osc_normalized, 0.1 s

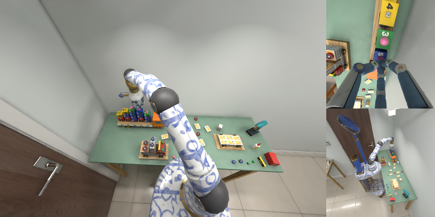R 529 362 226, 1 1 -100, 94 -33 1, 0, tips 0 -5 146, 6 5 148, -7 5 148. Base. Camera 15 155 801, 66 4 -75, 6 -100 0

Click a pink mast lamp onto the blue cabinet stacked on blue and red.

[0.000, 0.000, 0.012, 0.000, 0.000, 0.000, 1.00, 0.000, 0.000, 0.000, 0.000, 0.000, 0.000, 0.000, 0.000, 0.000, 0.000, 0.000, 0.000]
